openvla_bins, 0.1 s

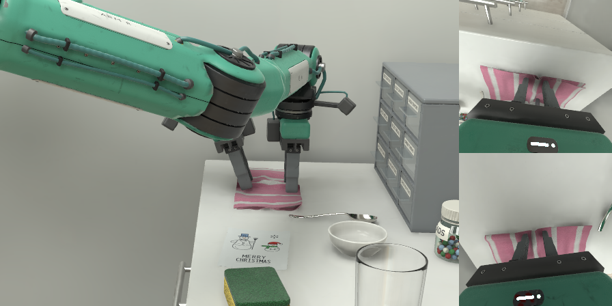R 109 52 1355, -2 96 27, 1 27 -96, 30. L 28 46 1358, 32 91 25, 4 -28 96, 30. Camera 440, 2 -96 -28

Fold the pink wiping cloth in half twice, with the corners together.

127 128 128 128 128 129 46 129 128 127 128 128 128 47
